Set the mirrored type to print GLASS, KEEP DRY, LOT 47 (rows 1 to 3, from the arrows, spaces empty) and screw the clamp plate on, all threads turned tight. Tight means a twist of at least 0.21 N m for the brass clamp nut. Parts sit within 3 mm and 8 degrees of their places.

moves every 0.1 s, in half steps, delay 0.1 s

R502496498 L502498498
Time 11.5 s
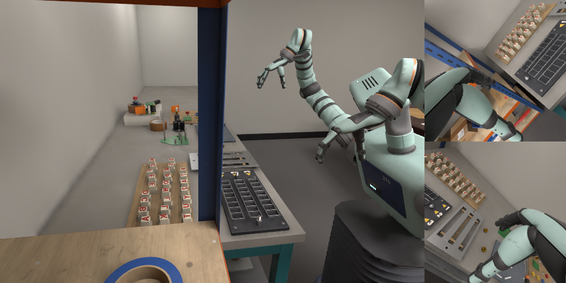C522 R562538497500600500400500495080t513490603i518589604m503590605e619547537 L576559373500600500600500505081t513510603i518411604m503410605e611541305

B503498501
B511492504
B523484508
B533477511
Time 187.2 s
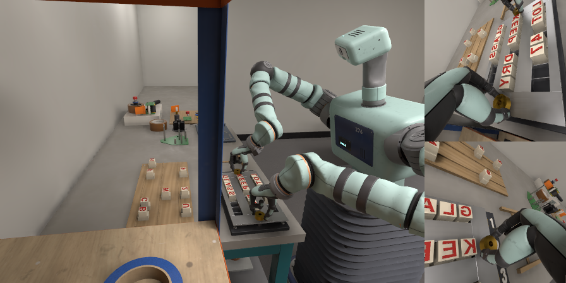C522 R527609447500600500419500558011t513524604i513557606m506538553e552524496 L537609385500600500579500439012t513478605i513443606m506463554e607560318

R502498502500464500500t500499500i500502500m500500501 L504498501500464500500t500502500i500499500
R503498503500418500500t500498500i500502500 L504498501498418500500t500503500
R503496505498398500500t500498500i500502500 L501496504498398500500t500503500i500499499
R501496504498394500500t500497500i501501500 L501496504500394500500t500504500i500498499
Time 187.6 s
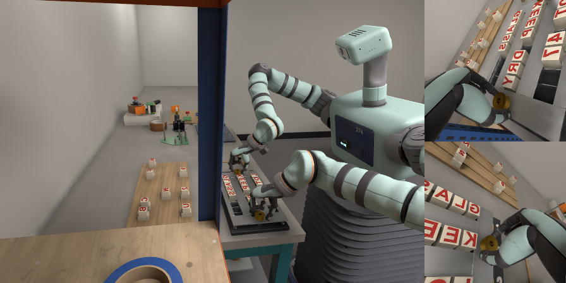C522 R527609447500600500403500525015t513521604i513560606m506538553e551527504 L537609385501600500596499472016t513480605i513439606m506463554e606558319

R502498502500394500500t500498500 L500496502500392502500
R502498500500394500500t500498500m500499503e517532594 L500496502500394502500
R502498500498392500500t500498500m500500505 L502496502498394500500i500500501m500500504
R502496500498400500500m500500505 L502496502498400500500i500501500m500500505
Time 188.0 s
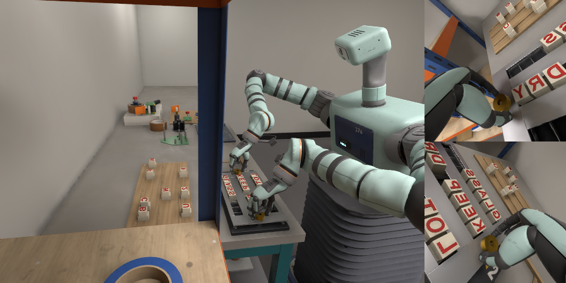C522 R527609447501600501415501448017t513519604i513561606m506537555e552535526 L537609385500600501587499550020t513483605i513438605m506463554e593557327

R500494502498438502500i499500500m500500505 L502494502498438502500m500500505
R500494500496478501500m499499504 L502494500498478500500m500500505
hold
Rm500500502
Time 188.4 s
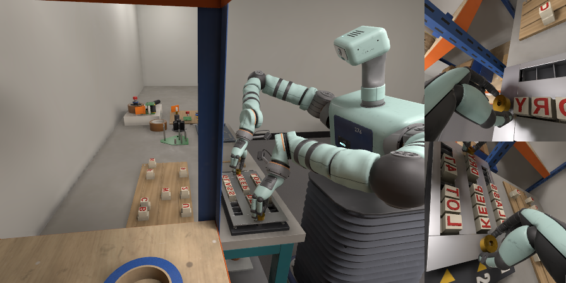C522 R527609447500600500440500420018t513518604i513561606m505536561e555537534 L537608385500600500562500578019t513483605i513439605m506464560e583551337

R502498498500500500500t500502500i500496499 L504498499t500497500i500502500m499500502
R502498500500494500500t500504500i500494499 L504498501498494500500t500495500i500504500
R502498498500486500500i500495500m500500501 L503498503498486500500
R502498498500484500500t499504500i500501500 L503498505500484498500t500496500i500504500e485456527
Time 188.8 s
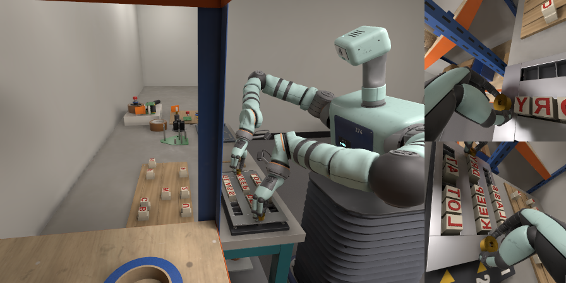C522 R527609447500600500443500418015t513520604i513558605m506537562e555537534 L537609385500600499560500580015t513480605i513441605m505464562e582550337

Rt500507498i501492498m500500499 L502498500t500495499i500504499e494428525
R503498503500530500500t502521493i504479492m500500498 L502494498500530500500t501482494i502518494m500500498e514468493
R504498501500570500500t504533485i506468484m500500497 L502496498500570500500t503470487i505530487m501500497
R503496497500592500500t504532485i506466482m500500497 L503498497502592500500t504468485i506532485
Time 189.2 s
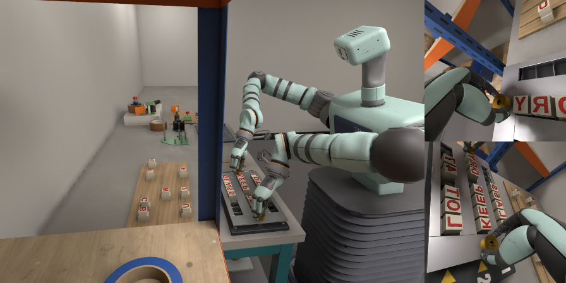C522 R527609447500600500434500425010t513524603i514557605m506537561e555537533 L537609385501600499569500573010t513476604i512443605m505464562e582541340

R502496498500606500500t505533484i505465481m500500497 L503496497502604500500t503469485m500500497
R502496500500612502500t505532484i506466482m500500497 L502496498502612500500t502471487i506530487m500500497
R502496500502614502500t505530486i506469485 L504496499502616500500t501474489i505527489e573514449
R502496502502612500500t504526489i504472488m500500497 L504496499502612502500t500477491i504524491m500500497
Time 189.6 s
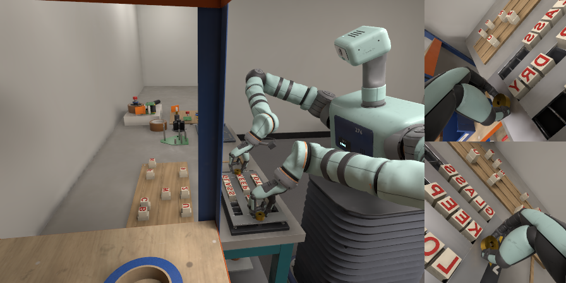C522 R527609447501600499400501493009t512524604i513556604m506537557e550534520 L537609385502600500600498503009t515475604i512443605m505464558e597548325

R502496502502606500500t504523491i504476491 L502498500502606502500t499483494i503520493
R503496503502590502500t502519493i503480493m500500497 L502496500502588502500t499488496i503516495m500500497
R503496503502550502500t502515495i501483495 L502494500502548502500t499491498i503513497
Rt501512496i502486496m500501498 L502496502502516500500t498492498i502512497
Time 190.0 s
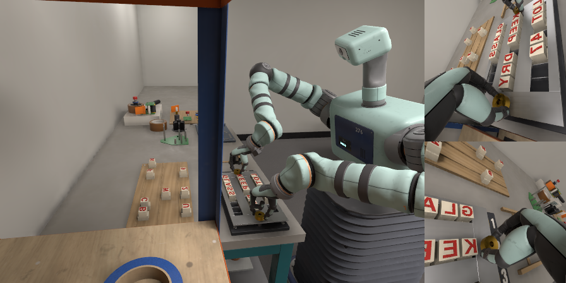C522 R527609447500600500420500560010t514524604i512556605m506537554e551526497 L537609385500600500578500438010t514475604i512442605m505464555e606549319

Rt501510498i502488497 L502496502t499491497i502513497m500499499
R503496503500500500500 Lt500487496i502515496m500499499
Rt500511497i502487496 Lt500485495i502516495
R504496501500502500500t500508498i501491498e504492491 L504496501500502500500t500490497i501511497
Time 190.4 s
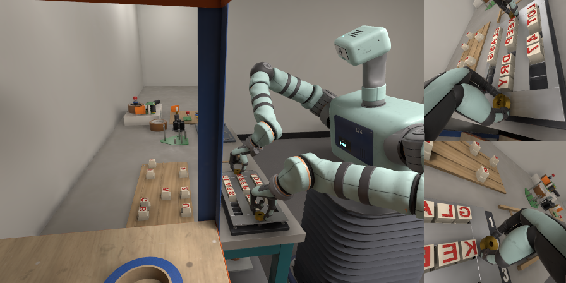C522 R527609447500600500422500562011t514523604i513557605m506538553e551525495 L537609385500600500576500435011t513476604i513443605m505463553e606549319

R504496501500506500500t500502499i500498499e512480476 L504496501500508500500t500498500i500503500
R504496501500498500500t500499500i500501500e512478482 L504496501498498500500t500501500i500499500m500501501
R502496502500458500500t500498500i500501500e500494525 L504498501498458498500t500502500i501499500
R502496502500418500500t500497500i500501500 L504498501498418498500t500503500i501499500
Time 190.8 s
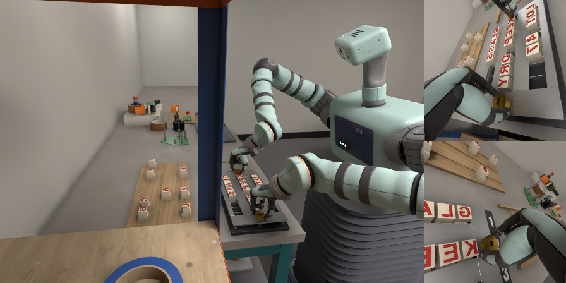C522 R527609447500600500420500560013t514523604i513559605m506538553e554521492 L537609384501600500578499438012t513477604i513440606m505463554e606549319

R503498503500398500500t500497500i500502500 L501496504498398500500t500504500i500499500
R502498502498392500500t500497500 L499496504500392502500
R502498500498390500500i500501500 L500496502500390502500
R502498502500390500500t500498500m500499502 L500496502498390502500t500502500m500500502e420482562
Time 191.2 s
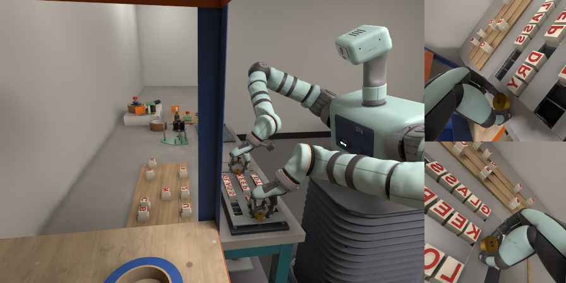C522 R527609447501600500401501488017t514519604i512561605m506538553e552526512 L537609385501600501600499509017t513480604i513438606m505464554e600548323

R502496502500392500500t499498500m500499505 L502496502498392502500t500502500m500500505
R502496502498398500500m500499506 L502496502498398502500m500500505
R500496500496434501500m500500505 L502496502498434500500m500500505
R500496500496476501500m500500504 L504496501498476500500m500500504
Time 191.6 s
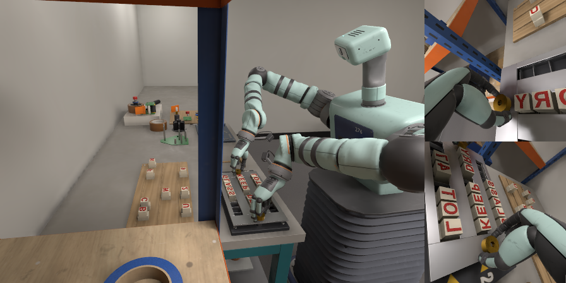C522 R527609447500600501436501423019t513517604i512561605m506536558e554532530 L537609385499600500567500575018t513482604i513438606m505464559e585543337

Rm500500503
hold
R502496498500500500500t499502500i500498500m500500502 Lt500499501i500503500m500499501
R502498500500494500500t499504500i500495500 L502496502500494498500t500496501i500506500
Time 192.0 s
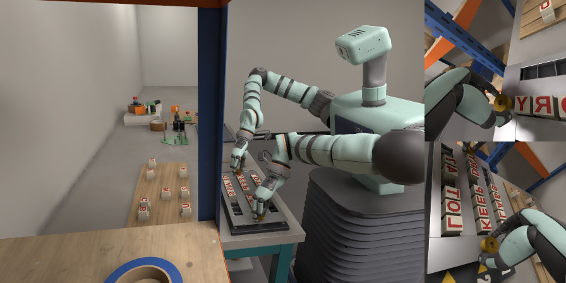C522 R527609447500600500440500420019t513517604i512561605m506536561e555533532 L537609385500600500563500578018t513482604i513438606m506464562e583541339

R502498500500488500500t500504500 L502496502500486500500t500496500
R502496500500484500500t500504500i500496500 L502498500500484500500t500496499i500504499
R502496500500488500500t500499500i500499500e497496493 L502498500500488500500t501488496i502513496m500500498
R504498501500522498500t501512497i502486496m500500499 L502496500500522500500t501486496i502515495m500500497
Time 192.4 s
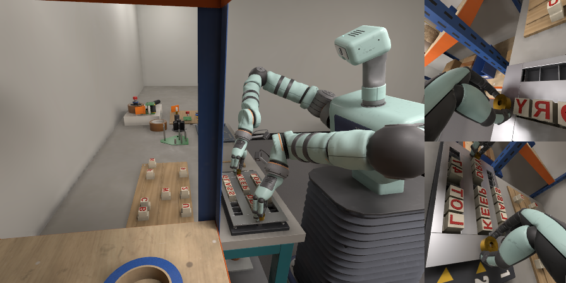C522 R527609447500600500448500415014t513521604i512558606m506536562e555533532 L537609385500600500556500583013t513479604i513443605m506463562e581540341

R504498501500562500500t503525491i505473489m500500497 L504496501500562500500t502481494i503520493
R502496498500584502500t504530488i506469486 L504496499500584500500t503473490i505528488m500500497
R502496498500600502500t504530487i506468484m500500497 L504496499500598500500t502474490i505527489m500500497
R502496500500610500500t504529488i506470486m500500497 L504498501502608500500t501475490i505526489
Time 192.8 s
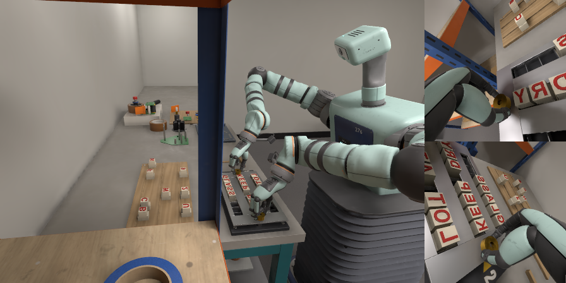C522 R527609447501600500415501448010t513523604i512556605m506536560e554532528 L537609385501600500587499549010t514476604i512444605m506463559e588545333

R504496501502614500500t503526489i505473488 L504498501502614500500t500478492i504523491m500500497
R504496501502612500500t503522492i504477491m500500497 L504496499502614500500t500483494i503520493
R504496501502608502500t503518494i503480493e506464382 L504496501502608500500t500486496i503517495m500500498
R503496503502598502500t503514496i499484495m500500497 L504496501502598500500t500490497i503514496m500500498e521496488
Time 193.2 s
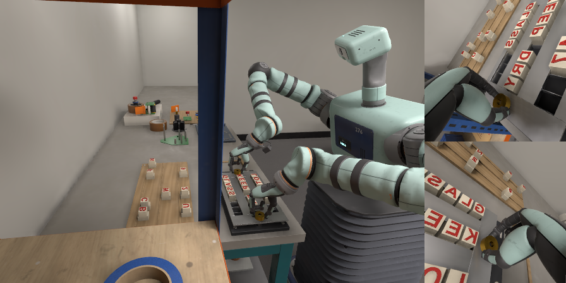C522 R527609447501600500404501529009t510524603i521555605m506536557e551526507 L537609385501600499595499467010t514476604i512443605m506463556e603549321

R502496498502562502500t508517494i494481492 L502496500503562503500t500492498i502513497m500500498
R504496501502524500500t508517494i498481492m500500498 Lt500494498i502512497
Rt507512496i501486495m500501498 Lm500499498
R503496503t504511497i501486496 L503496503500500498500
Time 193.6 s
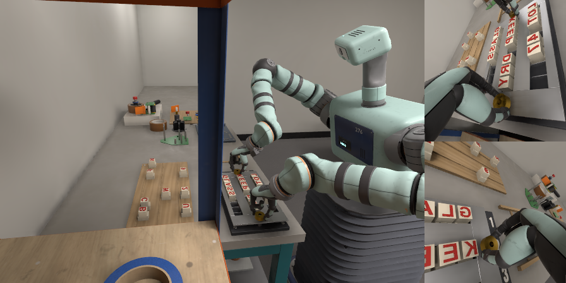C522 R527609447500600500422500562010t514524604i513556605m506536554e553522493 L537609385499600500576501435011t514476604i512443605m506463554e606549319

Rt501510498i502488497 Lt499490498i502514496
Rt500506499i501491498 Lt501486496i503518494
Rt500503500i501495499 L504496501500500500500t500488497i502515496
R504496501500506500500t500501499i500498499 L504496501500506500500t500496499i501506499
R504496501500508500500t501500500i500500499 Lt500501500i500499500
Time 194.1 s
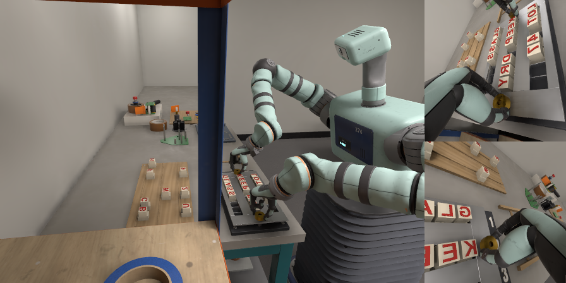C522 R527609447500600500421500562012t515523604i513557605m506537553e553522493 L537609385500600500576500435011t513476604i513443605m506462552e606549319

R502496500500472500500t500499500i500501500 L504498501498472498500t500502500i500499500
R502496500500428500500t500498500i500501500 L504498501498428498500t500503500i500498500
R503498503498402500500t500497500i500501500 L503496505498402500500t500503500i500499500
R503498503498394500500t500497500i500501500e491538611 L499496504500392502500t500503500i500499500
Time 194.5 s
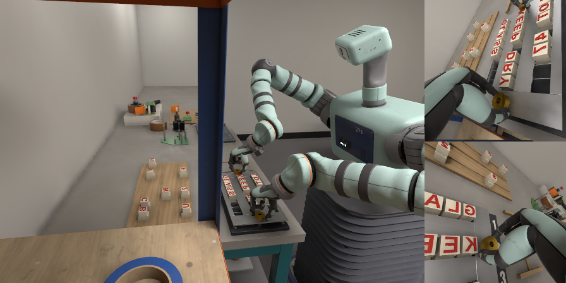C522 R527609447500600501410500543014t515522604i512560605m506537553e552523499 L537609384501600500589499454015t513478604i512439606m506462552e605548320

R502498502498392500500 L499496504500390502500
R502498502498390500500 L500496502498390502500t500502500m500501502
R502498502498392500500e516532590 L502496502498392500500t500502500m500501506e420474570
R503498503498394500500t500499500m500500502 L502496502498394500500m500502506
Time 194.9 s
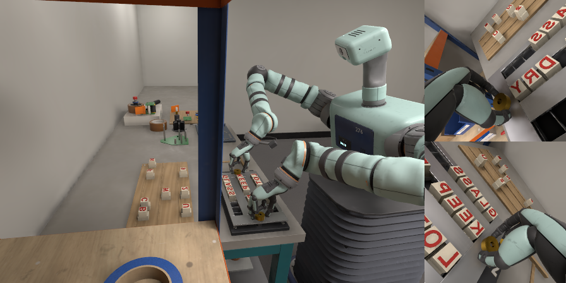C522 R527609447501600501407501463017t515519604i512561605m506537553e552531522 L537609385501600501594499533018t513480604i512438606m506462553e593547328

R502496500498422502500t499499500m500499505 L502496500498422500500i501501500m500501506
R500496500498466502500t498499500m500500505 L502496500498464500500m500500505
R500496498498492500500m500500505 Lt500501501
Rm499500505 L504496499498500500500
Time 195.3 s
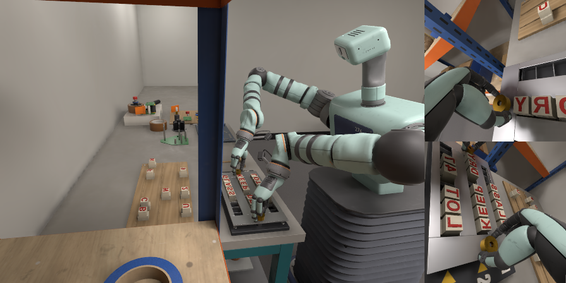C522 R527609447499600500440500420018t514518604i512561605m506537557e555533531 L537609385500600500563500578018t513482604i513439606m506464560e583541339

hold
hold
Rm500500502
L502498500
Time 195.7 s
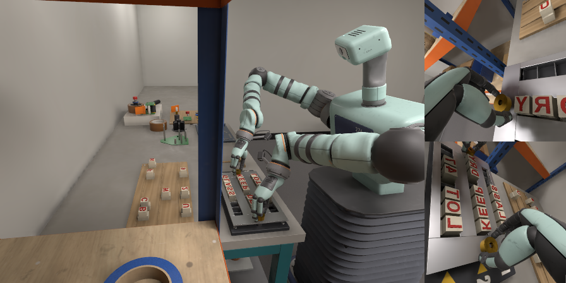C522 R527609447500600500440500420018t513518604i512561605m505536561e555533532 L537609385500600500563500578019t513483605i513439606m506463562e583541340

R504500501
hold
R502498500
Rt499499500
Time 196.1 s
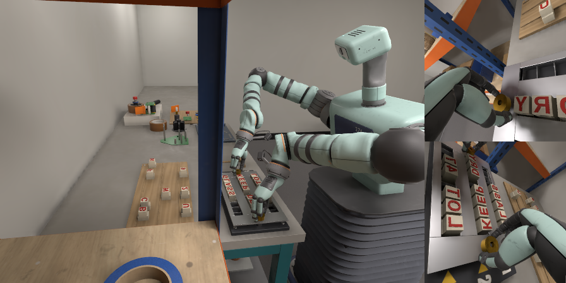C522 R527609447500600500440500420018t513518604i512561605m505536562e555533532 L537609385500600500563500578019t513483605i513439606m506463562e582541340

hold
Rt499502500i500496500 L502496500500498500500t500495500i500505500
R502496500500492500500t500504500i501495500 L502496500500492500500t500494499i500507499
R502496500500486500500i500495500 L502498500500486500500t501481495i502519495m500500498
R502498500500484500500t500504501 L502498500500484500500t500497499i500504499m499500501
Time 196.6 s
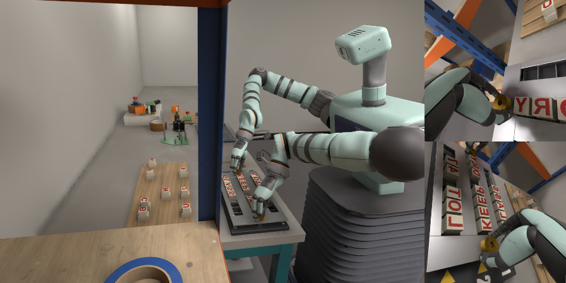C522 R527609447500600500443500418015t513520604i513559606m505536562e555533532 L537609385500600500560500580013t513479605i513443606m506463562e582540340

R504498501500494500500t500503500i500495499 L502496500500494500500t501490497i501511497m500500499
R504498501502532500500t501517495i503481494m500500498e495516495 L502496500500532500500t502482495i502518494m500500498
R504498501502568500500t503528488i506470486m500500497 L504498501502568500500t503476492i503523491
R502496498500590500500t502521492i504475490 L504498499502590500500t503478492i504523491m500500497
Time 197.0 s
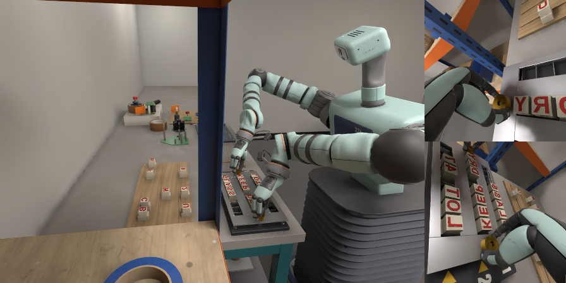C522 R527609447501600501434501425010t512524604i513557605m505536562e555534532 L537609385501600500569500572011t513477604i512444605m506463560e583541339

R502496498500606502500m500500497 L504498499502604500500t502480493i504522492m500500497
R502496500500614502500t503519493i504477491m500500497 L504498501500612500500t501483495i504519494
R502494500500614502500t503518494i504479493e488458382 L504498501500616500500t500485496i503517495m500500497e574508447
R503494503502610502500t502516495i503481494m500500497e503448369 L504498501502612500500t499488497i502515496
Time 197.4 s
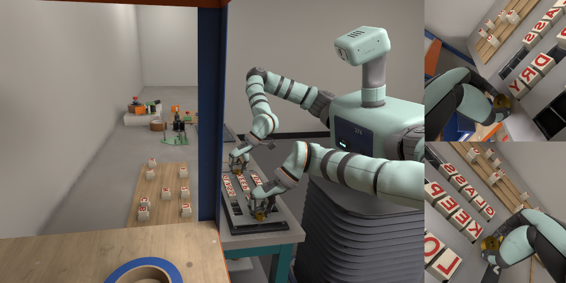C522 R527609447501600499400501494010t512524604i512556605m505536558e551532519 L537609385501600499600499503010t514476604i514444605m506463557e597549325

R503496503502606502500t502515495i503483494 L504498501504606501500t500490497i501513496m500500498
R503496503502590500500t502513496i501484495m500500497 L504496501503588503500t500493498i501511497m500500498
R503494503502550500500t502511497i502486496 L502496502503550503500t499496499i501509498
Li501510498m500499498
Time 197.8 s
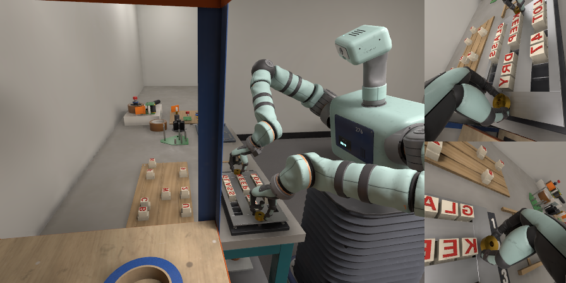C522 R527609447500600500420500559010t513523604i513556605m505537555e553523495 L537609385500600500578500438011t513476604i513443606m506463554e606548320

R503494503500504500500m500501498 Lt499494498i502511497
Lt499492498i502511497
Rt501514496i502484495 Lt500493498
Rt501509498i501489497 L504496501500502500500t500495499i501507499
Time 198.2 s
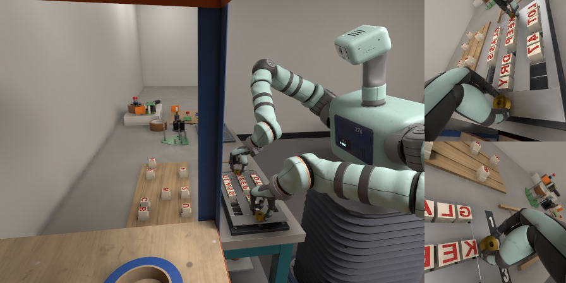C522 R527609447500600500422500562011t513523604i513556605m505537553e553522493 L537609385500600501576500435012t513477604i513443605m506462553e606548319

R504496501500508502500t500502500i500497500m500500501 L504496501500508500500t500499500i500501500
R504496501500500502500t500499500i500501500e504494493 L504496501498498500500t500501500i500499500
R504496501500458500500t500498500i500501500e495504532 L506498501498458498500t500502500i500499500
R502496502500418500500t500498500i500502500 L503500503498420498500t500503500i500499500
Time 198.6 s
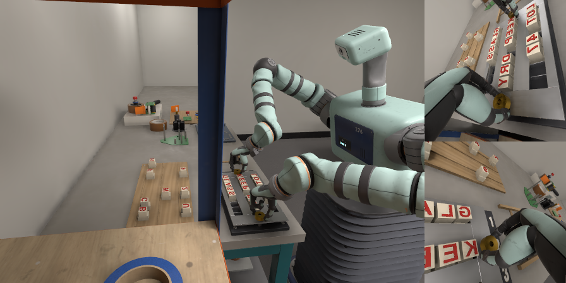C522 R527609447500600500420500559013t513522604i513559606m505537553e554521492 L537609385501600500579500438014t513478604i513441606m506462553e606548319

R502496502498398500500t500497500i500501500 L501498504498398500500t500503500i500499500
R502498502498392500500 L499496504500392502500t500503500i500499499
R502498500500392500500 L500494502500390502500
R502498502500392500500t500498500m500499502 L500496502498390502500t500502500m500501502
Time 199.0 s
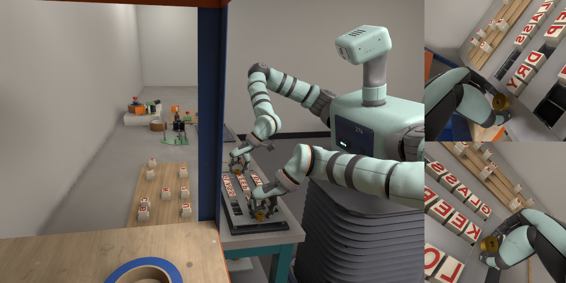C522 R527609447500600500401501488017t513519604i513560606m505537554e551527512 L537609385501600501600499509018t513481604i513439605m506462553e600548323

R502498502498392500500m500499503 L500496502498390502500m500500505e419470574
R502498502498398500500m500499504 L502496502498398500500m500500505
R500496502498434502500i500501499m500500505 L503494503496434499500i500501500m500500505
R500494500498476502500m500500505 Lm500500505
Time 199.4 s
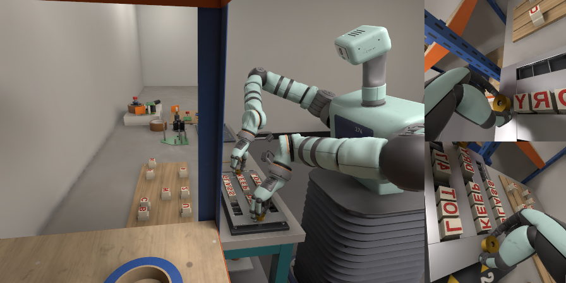C522 R527609447500600501436501423018t513518604i513560606m505536557e554533530 L537609385500600501566499575019t513482604i513438605m506463557e585542337

Ri500501500m500500504
L503498497500500500500m500500503
Rm500500502
Rt500501500i500498500 L502498500500498500500t500499500i500501500
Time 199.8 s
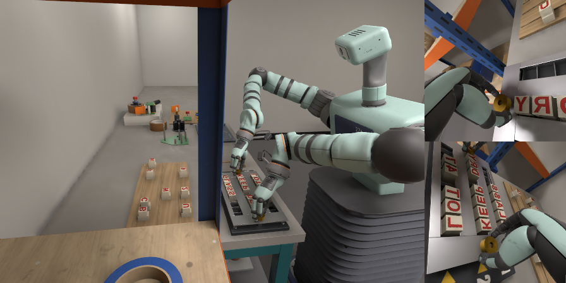C522 R527609447499600500440500420018t513518604i513562605m505536561e555533532 L537609385500600500563500578019t513482604i513439605m506463562e582540340

R502498500500494498500t500504501i500495500 L502498502500494500500t500496500i500504500
R502498500500486500500i500495500 L502496500500488500500
R502498498500484500500t500504500i500495500 L502496500500484500500t500496500i500504500
R502498500500490500500i500496499e497494493 L502496500500488500500t500498500
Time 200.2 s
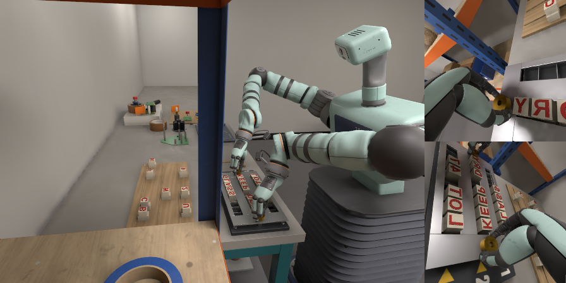C522 R527609447500600500446500416014t513521605i513558606m505536562e555533532 L537609385500600500558500582014t513479604i513442605m506463562e582540341

R504498501500524500500t501510497i501489497m500500498 L502498500500524500500t501485496i502515496m500500499
R504498501500564500500t501517495i502482494m500500497 L504498501500564500500t503471489i505528488m500500497
R502496498500586500500t502518494i503480493 L504496499502586500500t504466484i506532483
R502496498500602500500t503521492i504476490m500500497 L504498499502602500500t503471487i506530486m500500497
